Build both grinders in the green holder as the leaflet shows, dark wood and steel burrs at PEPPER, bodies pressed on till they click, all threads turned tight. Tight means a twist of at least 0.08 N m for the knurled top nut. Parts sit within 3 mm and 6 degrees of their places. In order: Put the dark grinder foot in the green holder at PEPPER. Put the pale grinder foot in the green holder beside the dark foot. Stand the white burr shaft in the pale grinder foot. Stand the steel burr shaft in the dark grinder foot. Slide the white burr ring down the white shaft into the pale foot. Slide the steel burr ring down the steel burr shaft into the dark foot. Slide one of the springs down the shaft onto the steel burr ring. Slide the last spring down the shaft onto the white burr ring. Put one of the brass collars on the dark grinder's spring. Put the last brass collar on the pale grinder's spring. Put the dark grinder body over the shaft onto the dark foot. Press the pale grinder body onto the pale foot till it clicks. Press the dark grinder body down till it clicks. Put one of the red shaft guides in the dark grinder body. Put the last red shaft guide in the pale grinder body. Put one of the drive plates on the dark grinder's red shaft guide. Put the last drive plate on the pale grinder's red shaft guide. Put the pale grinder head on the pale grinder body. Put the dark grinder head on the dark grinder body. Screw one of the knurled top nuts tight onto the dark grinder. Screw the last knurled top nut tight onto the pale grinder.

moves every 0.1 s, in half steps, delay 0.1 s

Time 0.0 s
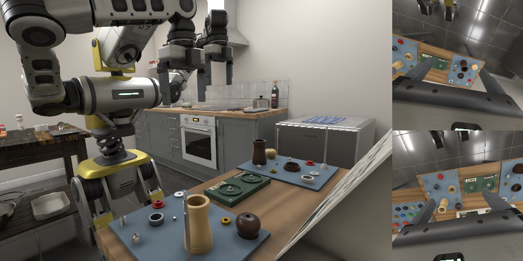C511 R491507381500600500570500572110e428464349 L520495441500600500570500572110e511446512

hold
B500500503
B500500510
B500500519
B500500529
R501500501 B501500539
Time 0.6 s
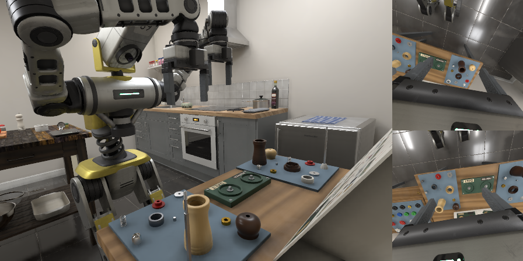C511 R495507385500600500566500575110e433464350 L520495446500600500566500575110e507446517

L500500503 B501500547
B501500554
B500500561
B500500568
B501500572
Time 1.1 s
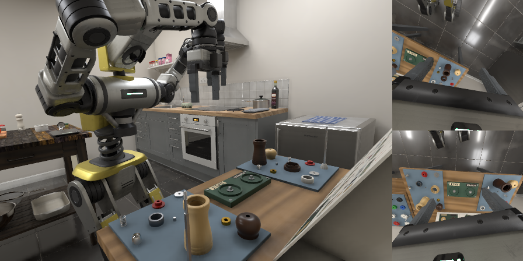C511 R508507403500600500548500588110e455464355 L519495468500600500548500588110e491446534

R500500503 B501500576
B501500578
B501500580
B501500579
L500500500 B501500578
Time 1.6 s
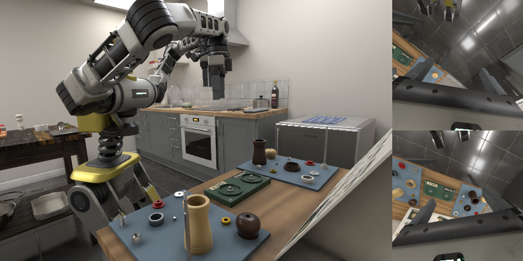C511 R519507431500600500520500598110e483464370 L511496496500600500520500598110e464446551

B501500576
B501500573
B501500567
B501500561
R501500499 B500500555
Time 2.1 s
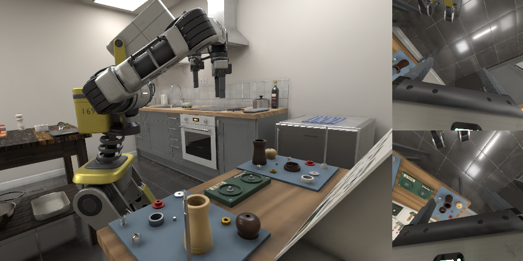C511 R521507458500600500493500600110e503464389 L496496519500600500493500600110e436446559

B500500548
B500500539
L501500499 B501500530
R500500497 B501500520
B500500511
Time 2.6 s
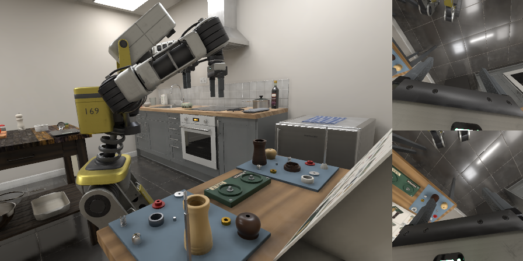C511 R520507472500600500479500598110e511464401 L486496528500600500479500598110e422446560

L501500499 B503500501
B514500493
B529500486
B542500480
B552499476
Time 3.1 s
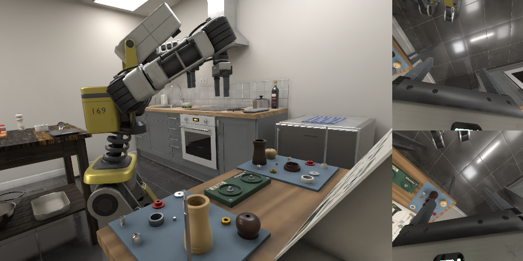C511 R531507470500600500482500598110e520464400 L499495528500600500482500598110e436446562

R503502497 B557498473
B558498472
R501500499 L501500499 B555499474
B547499478
B535499483
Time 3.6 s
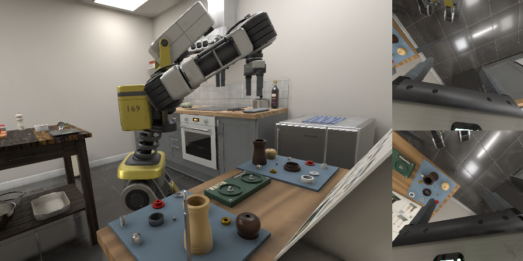C511 R563508464499600500492500600110e544464395 L537496525500600500492500600110e477446565

B520500490
B507500496
R494498503 B499500494
B497500485
B497500475
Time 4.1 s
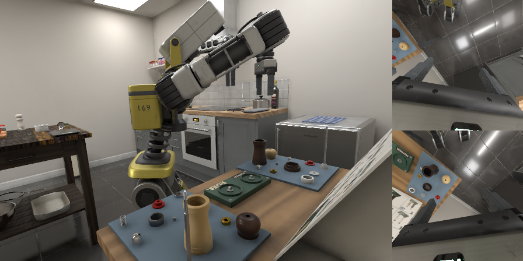C511 R567507461500600500496500600110e546464393 L544495522500600500496500600110e486446565

R503500497 B497500466
B497500457
B497500449
L501500499 B496501442
B495501436
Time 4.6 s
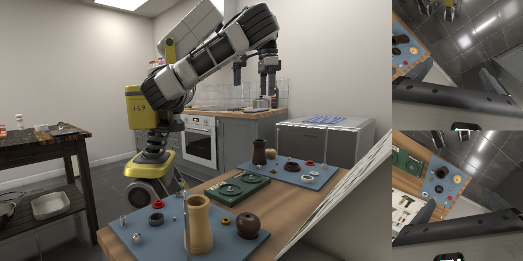C511 R565507443500600500513500599110e532464380 L552496508500600500513500599110e502446560

B494500431
R499500499 B494500427
L500500497 B494501423
B494501421
B493500420
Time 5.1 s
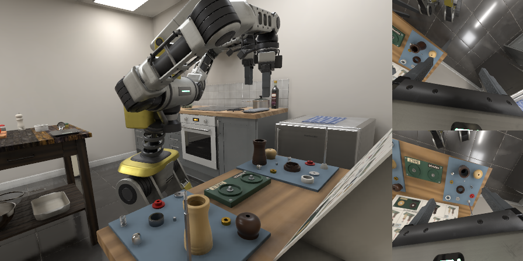C511 R553507417500600500541500591110e504464365 L560496482500600500541500591110e526446546

B493500420
B493500422
B494501425
B494501428
B495500433
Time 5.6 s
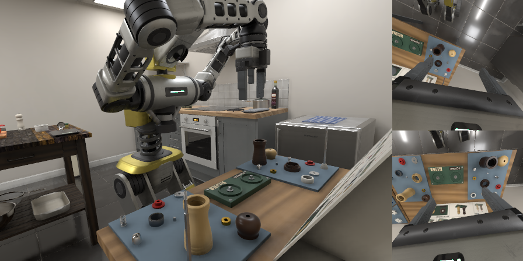C511 R536507395500600500563500577110e478464359 L560496457500600500563500577110e543446529

B495500439
B495500445
B496500453
L500500503 B497500461
L501500501 B498500470
